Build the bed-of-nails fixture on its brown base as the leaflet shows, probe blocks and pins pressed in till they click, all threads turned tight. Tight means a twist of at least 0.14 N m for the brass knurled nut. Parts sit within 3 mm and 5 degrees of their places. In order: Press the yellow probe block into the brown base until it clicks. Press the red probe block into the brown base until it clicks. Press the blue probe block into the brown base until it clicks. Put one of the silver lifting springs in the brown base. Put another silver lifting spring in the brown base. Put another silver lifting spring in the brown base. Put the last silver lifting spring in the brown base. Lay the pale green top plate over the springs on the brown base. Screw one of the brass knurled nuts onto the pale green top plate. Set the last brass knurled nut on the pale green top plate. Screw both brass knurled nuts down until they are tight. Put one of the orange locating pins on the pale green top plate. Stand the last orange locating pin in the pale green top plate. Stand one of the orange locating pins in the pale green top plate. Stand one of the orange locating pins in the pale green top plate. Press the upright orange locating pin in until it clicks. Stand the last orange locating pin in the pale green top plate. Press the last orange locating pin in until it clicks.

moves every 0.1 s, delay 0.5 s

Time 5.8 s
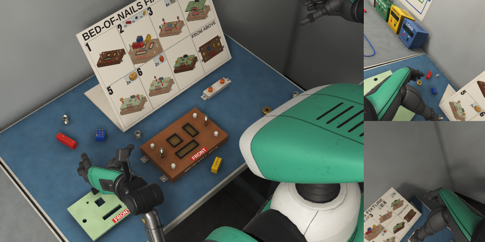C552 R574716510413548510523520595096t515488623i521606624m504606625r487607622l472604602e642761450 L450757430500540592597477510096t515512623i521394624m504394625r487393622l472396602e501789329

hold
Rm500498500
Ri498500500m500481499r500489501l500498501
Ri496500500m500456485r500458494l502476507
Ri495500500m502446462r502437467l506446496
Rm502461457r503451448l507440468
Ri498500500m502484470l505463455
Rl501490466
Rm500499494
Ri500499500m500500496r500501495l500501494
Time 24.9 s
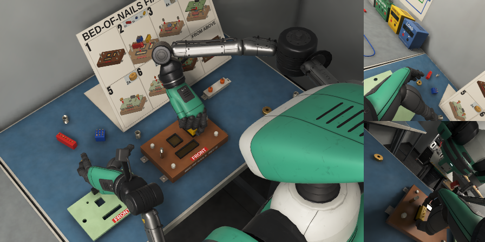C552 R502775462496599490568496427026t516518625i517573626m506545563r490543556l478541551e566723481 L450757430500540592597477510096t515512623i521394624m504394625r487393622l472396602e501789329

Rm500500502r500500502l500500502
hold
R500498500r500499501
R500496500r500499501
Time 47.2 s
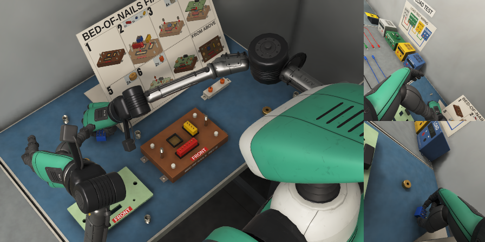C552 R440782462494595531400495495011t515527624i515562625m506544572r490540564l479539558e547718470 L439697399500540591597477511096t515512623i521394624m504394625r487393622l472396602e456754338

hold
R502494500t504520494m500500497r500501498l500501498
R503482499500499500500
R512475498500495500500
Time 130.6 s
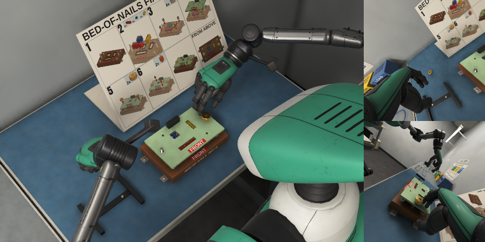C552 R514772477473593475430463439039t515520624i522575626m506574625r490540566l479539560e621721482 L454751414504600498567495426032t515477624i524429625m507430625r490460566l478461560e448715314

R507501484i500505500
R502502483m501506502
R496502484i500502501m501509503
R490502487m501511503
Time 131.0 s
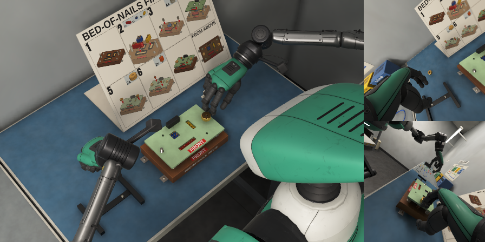C552 R520771474473593475430463439034t515520624i523568625m505570624r490540566l479539560e627721480 L454751414504600498567496426032t515477624i524429625m507430625r490460566l478461560e448715314

R485501494m501512503
R484501501m500509502
R485500507
R489500509
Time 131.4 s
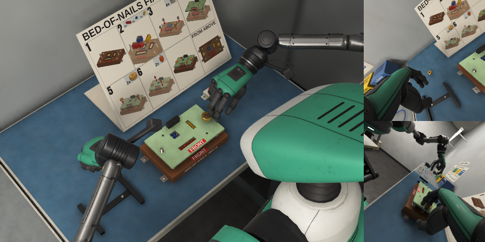C552 R522771468473593474431463438035t515520624i523573625m506567623r490540566l479539560e629721479 L454751414504600498567496426032t515477624i524429625m507430625r490460566l478461560e448715314

R494499506m499498500
Rm499495499
R500499501m500495498
Rm500495499
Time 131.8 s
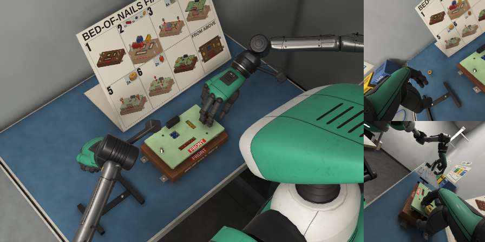C552 R516772467474593474431463438041t515520624i524573626m507580627r490540566l479539560e624721481 L454751414504600498567496426032t515477624i524429625m507430625r490460566l478461560e448715314

Ri499498499
Rm500495499
hold
Ri500497499m500494498
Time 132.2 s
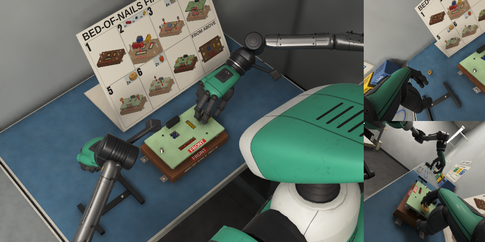C552 R515772469474593475431463438041t515520624i524575626m506577626r490540566l479539560e622721482 L454751414504600498567496426032t515477624i524429625m507430625r490460566l478461560e448715314

R501500502
R497500506m500494498
R494500510i499497500m499493498
R495499514e492497503
R498499516i498494500m500498500
R504500516i498491499m500503501
R510500512i499489499
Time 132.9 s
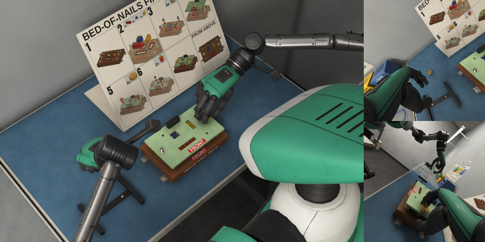C552 R514772469474593475431463438040t515520624i525575625m507575625r490540566l479539560e621722482 L454751414504600498567496426032t515477624i524429625m507430625r490460566l478461560e448715314

R515500505i500488498m500503501
R517501498i500489498
R516501492i501494499
R513500489i502499500
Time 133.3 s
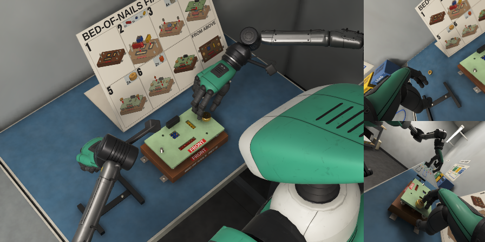C552 R512772475473593475431463438040t515520624i523579626m506570624r490540566l479539560e619721483 L454751414504600498567496426032t515477624i524429625m507430625r490460566l478461560e448715314

R510499488i501504501
R509501487i501506501
R507501485m502504501
R504502483m502507502
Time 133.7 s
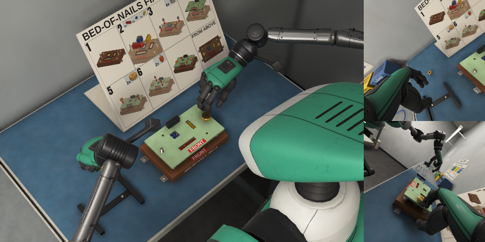C552 R518772476473593475430463439035t515520624i522567624m506573625r490540566l479539560e624721481 L454751414504600498567495426032t515477624i524429625m507430625r490460566l478461560e448715314

R497502483i500501500m502509502
R491501487m501510503
R486501494m500510503
R484501500m500508502
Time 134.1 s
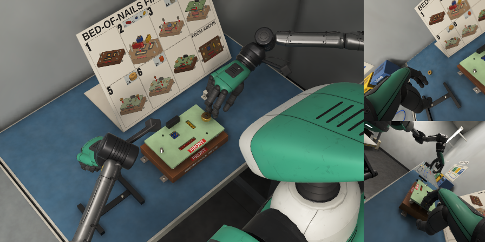C552 R522772472473593475430463439034t515520624i524572625m505567623r490540566l479539560e629720479 L454751414504600498567495426032t515477624i524429625m507430625r490460566l478461560e448715314

R485500506m499505501
R487499510
R490499511m499498500
R491500510m499496499
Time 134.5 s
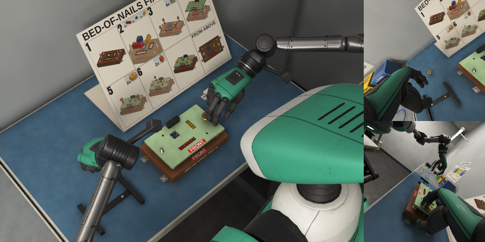C552 R520772466473593474431463438038t515520624i524573625m508574626r490540566l479539560e627721479 L454751414504600498567496426032t515477624i524429625m507430625r490460566l478461560e448715314

R493500513i499498500m499495499
R496499516i498496500m500496499
R502500516i498493499e498496501
R509500512i499491499
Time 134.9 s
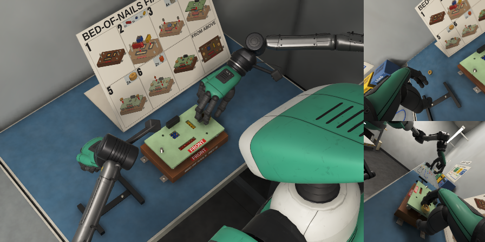C552 R514772469474593474431463438042t515520624i525575625m507579627r490540566l479539560e622722482 L454751414504600498567496426032t515477624i524429625m507430625r490460566l478461560e448715314

R514500507i500489499m500499500
R516500500i501489499
R517500493i501492499
R516500487
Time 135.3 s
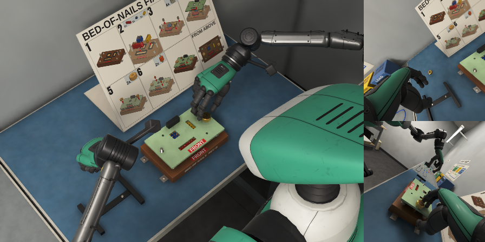C552 R512772474474593475431463438042t515520624i523580626m506574625r490540566l479539560e619721483 L454751414504600498567495426032t515477624i524429625m507430625r490460566l478461560e448715314

R512500487i502500500
R509500487i501504500
R507501485i501505501m501503501
R505502484i500504501m501506502
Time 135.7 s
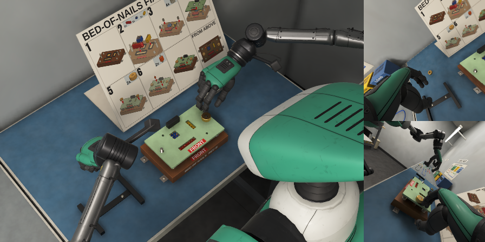C552 R518772476473593475430463439036t515520624i522568625m506573625r490540566l479539560e623721481 L454751414504600498567495426032t515477624i524429625m507430625r490460566l478461560e448715314

R502502488m502508502
Rm502510503
R499501497m501511503
Rm500511503
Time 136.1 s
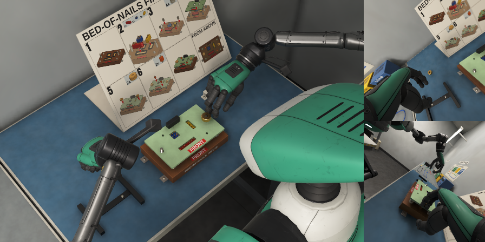C552 R522772472473593475430463439034t515520624i524571625m505567624r490540566l479539560e628720479 L454751414504600498567495426032t515477624i524429625m507430625r490460566l478461560e448715314

hold
hold
Rm499508501 L493506507501500500500t500504500i500496500m500496500
L486513516502501501500
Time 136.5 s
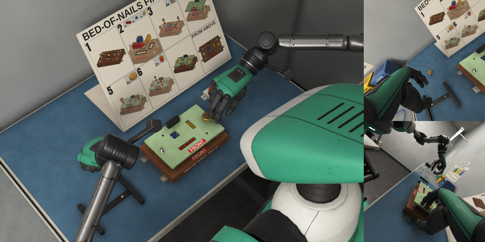C552 R523772469473593474431463438037t515520624i524573626m507571625r490540566l479539560e629720478 L454751414504600498567496426032t515477624i524429625m507430625r490460566l478461560e448715314

L479519524502503502500
Rm499507501 L475523528502503503500
L473525531503503503500t500501500
L472526532503503504500e497508523
Rm498507501 L472527532503503504500e498508523
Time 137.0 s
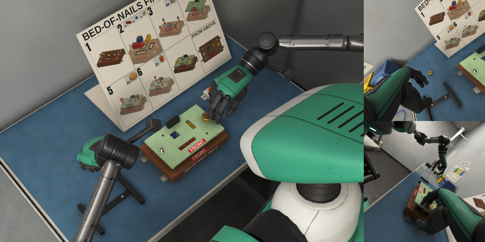C552 R523772469473593474431463438038t515520624i524573626m507573625r490540566l479539560e629720478 L452752416504600499567496426036t515479624i524427625m507427625r490460566l478461560e448716316

L474526529503503503500e499509522
Rm498507502 L482525520502502502500
L490523510502501502500
L496517504
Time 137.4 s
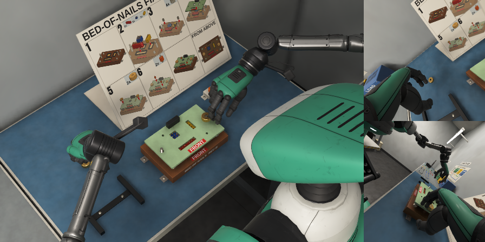C552 R523772469473593474431463438038t515520624i524573626m507574625r490540566l479539560e629720478 L442762429501600502563501423040t515481624i524425625m507426625r490460566l478461560e446720325

L498510501
L499505500
L499502500
hold
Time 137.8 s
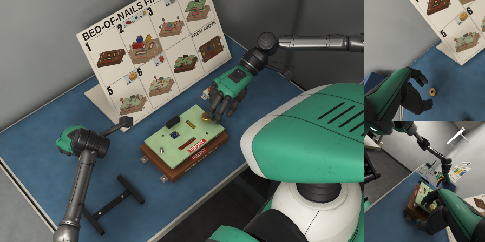C552 R523772468473593474431463438038t515520624i524573626m506574625r490540566l479539560e629720478 L433772439497600504560505420040t515481624i524425625m507426625r490460566l478461560e446724332

hold
Rm499506501
hold
hold
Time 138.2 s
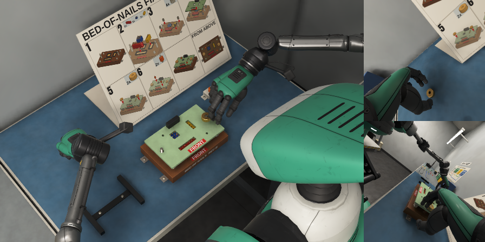C552 R523772468473593474431463438038t515520624i524573626m506574625r490540566l479539560e629720478 L433776440496600505560506420040t515481624i524425625m507426625r490460566l478461560e446725332

hold
hold
L498501500
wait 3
L499505501
L498509501
L498512501
L498512500
L499509500500501500500
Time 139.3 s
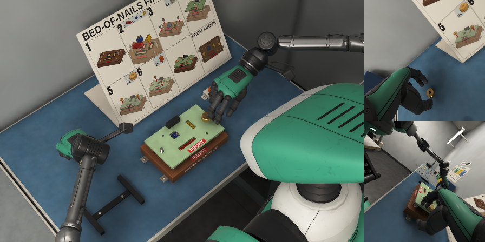C552 R523772468473593474431463438038t515520624i524573626m506573625r490540566l479539560e629720478 L432776440496600505560507420040t515481624i524425625m507426625r490460566l478461560e446725332

L499505500
Rm500506501 L499503500
hold
hold
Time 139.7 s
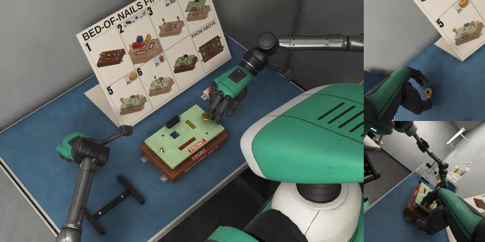C552 R523772468473593474431463438038t515520624i524573626m506573625r490540566l479539560e629720478 L432781440496600505560506420040t515481624i524425625m507426625r490460566l478461560e447727333

Lt500495500i500504500m500505500
hold
Rm499506502 Li500504500m500505500
Lt500495500i500504500m500505500
Lt500495500i500504500m500504500
Lt500495500i500504500m500505500
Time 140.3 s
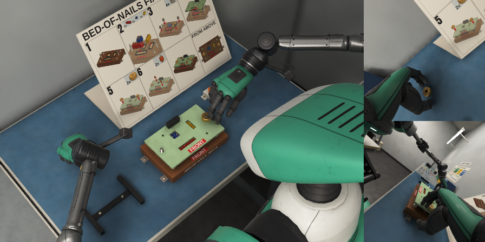C552 R523772468473593474431463438038t515520624i524573626m507573625r490540566l479539560e629720478 L432782440496600505560506420040t515481624i524426625m507426625r490460566l478461560e447727333

Rm499506501 Lt500494499i500504500m500505500
Lt500493499i500504500m500505500
Lt500494500i500504500m500505500
Lt500495500i500504500m500505500
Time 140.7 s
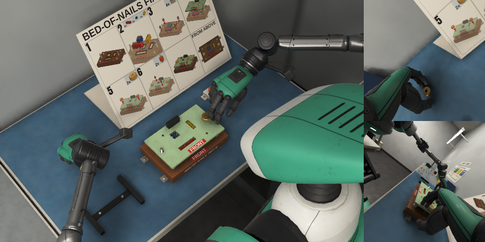C552 R523772468473593474431463438038t515520624i524573626m507573626r490540566l479539560e629720478 L432782440496600505560506420032t515479625i524431625m507433625r490460566l478461560e447727333

Lt500494500i500504500m499500500
Lt500499499i500505500
Lt500493499i499501500m500503499
Lt501487497i499504498m500507498r500500498l501500498
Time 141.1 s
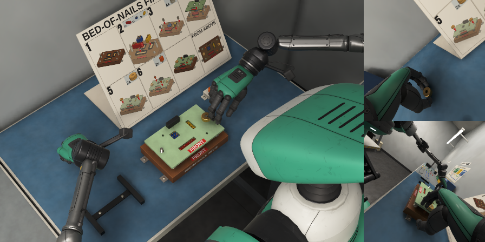C552 R523772468473593474431463438038t515520624i524573626m507573626r490540566l479539560e629720478 L432782440496600505560506420023t515476624i524436625m507438625r490460566l478461560e447727333

Rm498506501 Lt502480495i498506497m500509497r500500497
Lt502480494i499508497m499509496r500500497l501500497
Lr500500497
Lr500500497l501500498
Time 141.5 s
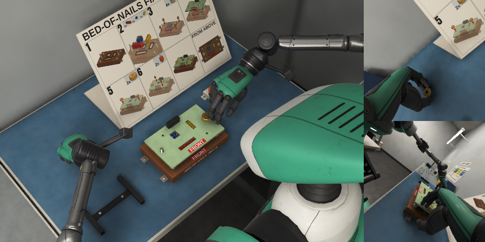C552 R523772468473593474431463438038t515520624i524573626m506573626r490540566l479539560e629720478 L432782440496600505560506420021t515475625i524440626m506439625r490460566l478461560e447727333

Lm500509496r500500497l500500498
Lr500500497l500500498
Rm499506500
L500494501r500499497l500499498
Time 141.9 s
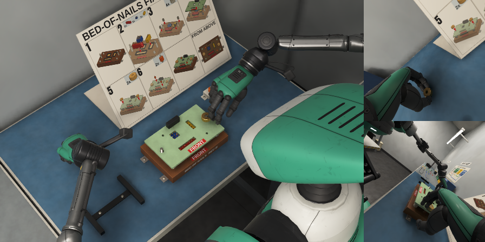C552 R523772468473593474431463438038t515520624i524573626m506573625r490540566l479539560e629720478 L432782440496600505560506420017t515473624i524439625m506441625r490460563l479461557e447727333

L502482501500501500500
Rm500506501 L513472501500505500500
Rm499506502 L530471500500510500500r499499499l500499499e499487496
R497500501 L543475501500515500500e499488496
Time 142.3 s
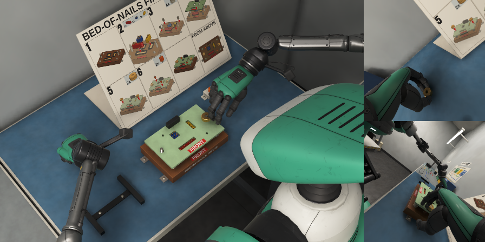C552 R523772468473593474431463438038t515520624i524573626m506573625r490540566l479539560e629720478 L432782440496600505560506420017t515473624i524440625m506441625r490460559l479461554e447727333

L549479501500518500500
L552482501500519499500t501482495r500499499l500499499
L553483501499519499500
Rm499507502 L553483501499518499500
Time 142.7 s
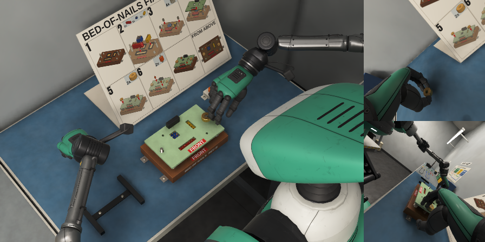C552 R523772468473593474431463438038t515520624i524573626m506573624r490540566l479539560e629720478 L436774440497600506555507417017t515473624i524440625m506441625r490459557l479460552e446724332

Rm499507502 L552483501500518499500
L546490501500517499500e500494510
L536500501500513499500
L522507500500508499500
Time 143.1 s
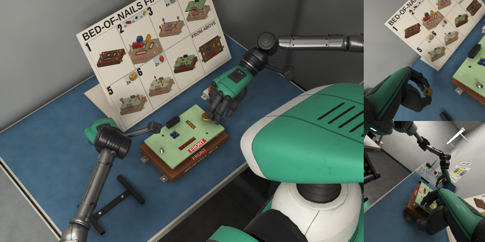C552 R523772468473593474431463438038t515520624i524573626m506573625r490540566l479539560e629720478 L458765440498600506532507406017t515473624i524440625m506441625r490458556l478458551e446721332

L509510500
L501508500500501500500
L499505500
hold
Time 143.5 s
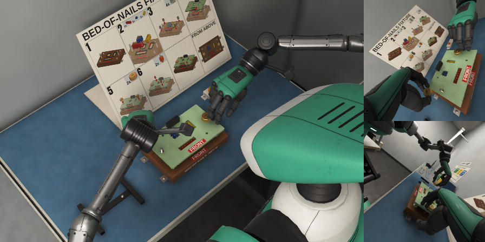C552 R523772468473593474431463438038t515520624i524573626m506573625r490540566l479539560e629720478 L479760440499600506508506400017t515473624i524440625m506441625r490458556l478458551e446719336

hold
L498500500
hold
hold
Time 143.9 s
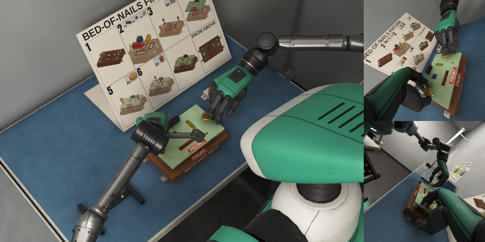C552 R523772468473593474431463438038t515520624i524573626m506573625r490540566l479539560e629720478 L483763440500600506502506400017t515473624i524440625m506441625r490458556l478458551e446721337

hold
L498500502
L497501503500500501500
L497502502
L498503500
L499504500
L500505500
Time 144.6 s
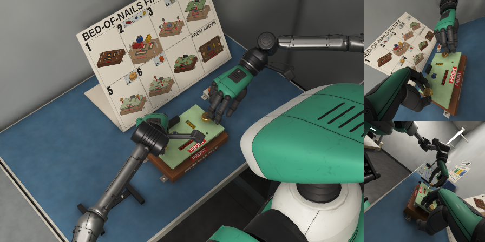C552 R523772468473593474431463438038t515520624i524573626m506573625r490540566l479539560e629720478 L483763441500600506503506400017t515473624i524440625m506441625r490458556l478458551e446721337

L500505500
L499504500
L499504500
L499503500500501500500
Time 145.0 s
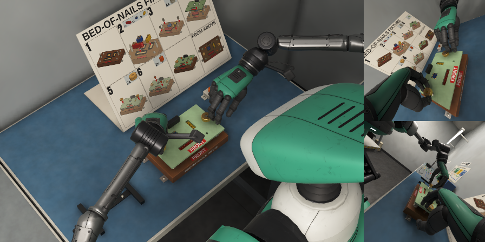C552 R523772468473593474431463438038t515520624i524573626m506573625r490540566l479539560e629720478 L482764441499600506503506400017t515473624i524440625m506441625r490458556l478458551e446721337

L499502500500508500500
Rm498507502 L498501500500516500500
L498501500500519500500
L498501500500519500500
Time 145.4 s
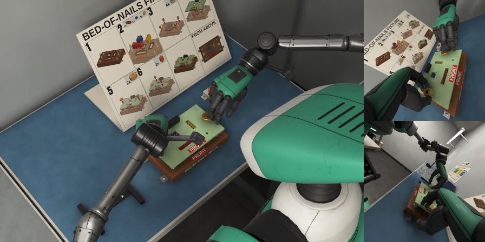C552 R523772468473593474431463438038t515520624i524573626m506573625r490540566l479539560e629720478 L482766441499600506503506400017t515473624i524440625m506441625r490458556l478458551e446722337

L498501500500519499500
L498501500500520499500
L497501500500520500500
Rm499507501 L497501500500520500500
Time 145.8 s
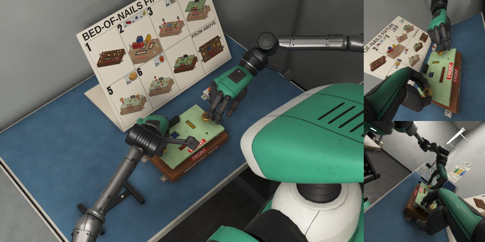C552 R523772468473593474431463438038t515520624i524573626m506573626r490540566l479539560e629720478 L483767441500600506484506402017t516473624i524439625m506441625r490458556l478458551e446722336

L498501500500520500500e501504509
L498502500500520500500
L497502500500519500500
L497502500500519500500
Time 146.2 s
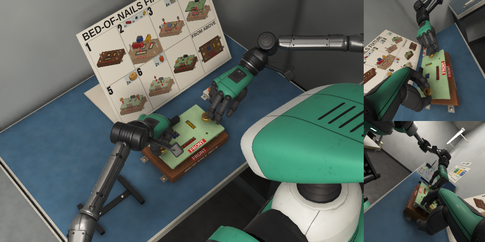C552 R523772468473593474431463438038t515520624i524573626m506573626r490540566l479539560e629720478 L483767441502600506456506410017t516472624i525439625m506441625r490458556l478458551e446724337

L497502500500520501500t499483495i498510497m499510495r500499500
Rm499506501 L497502500499519501500
L497502500499512500500e502499511
hold
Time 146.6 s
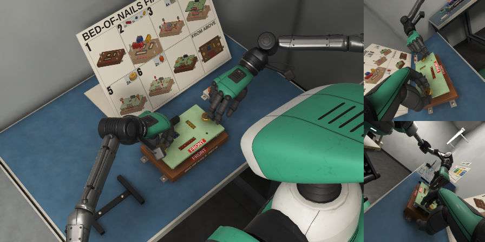C552 R523772468473593474431463438038t515520624i524573626m506573625r490540566l479539560e629720478 L483766441504600505432507427017t517472624i525439625m506441625r490458556l478458551e447726341

hold
L497502500
Lt498488497i498508498m500507497
Lt499496499i499503499m500503499
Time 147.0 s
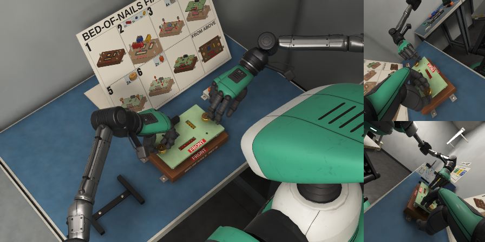C552 R523772468473593474431463438038t515520624i524573626m506573625r490540566l479539560e629720478 L483766441506600504416507446017t517472624i525438625m506441625r490457556l478458551e448728347

Lt500501500i500499500m500499500
Lt500501500i500499500m500499500
Lt500502500i500498500m500498500
Lt500502500i500498500m500498500
Lt500505500i500494500m500493500r500501501l500501501
Lt499507500i499490499m500488500r500500503l500500503
Lt499504500i499492499m500490500r500501504l500501504
Lt499502500i500497500r500503505l501503504
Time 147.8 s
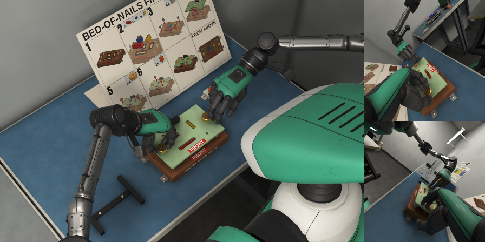C552 R523772468473593474431463438038t515520624i524573626m506573625r490540566l479539560e629720478 L483767441506600504416507446021t517474624i525436626m506439625r490457556l478458551e448727347

Lt499500500r500502505l501502505
L498501499502499498500i500501500r500501505
L497502498503498496500m501500500
L497502497503497495500r500500502l500500501
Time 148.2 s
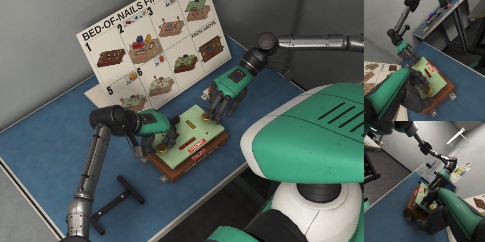C552 R523772468473593474431463438038t515520624i524573626m506573625r490540566l479539560e629720478 L482767441505600504416506446036t516479624i524428625m506430625r490457558l478458553e448727347

L498502498504497495500l500500501
Rm499507502 L497503498504497495500
L497503497504497494500
L497502497504497494500
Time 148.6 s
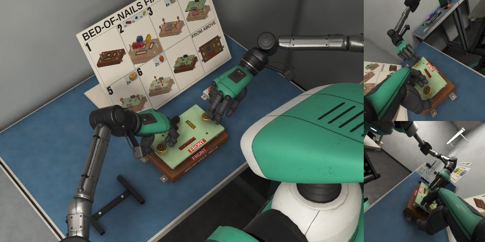C552 R523772468473593474431463438038t515520624i524573626m506573625r490540566l479539560e629720478 L482767441507600505417509445038t515480624i524427625m506426625r490460564l479461558e448728345

L497502497504497495500
L497503497503497495500
L498503498503497494500
L497503498504497494500
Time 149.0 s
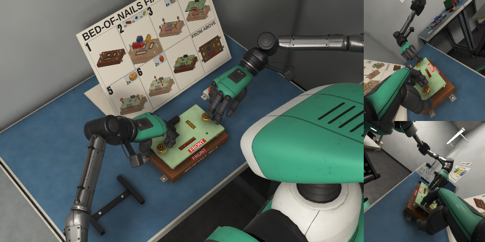C552 R523772468473593474431463438038t515520624i524573626m506573625r490540566l479539560e629720478 L482768440514598511420518443038t515480624i524427625m507426625r490460566l478461559e448731340

L497503497504497495500
L497503497504497495500
L498503497503498496500
L502502494502499497500m499502499
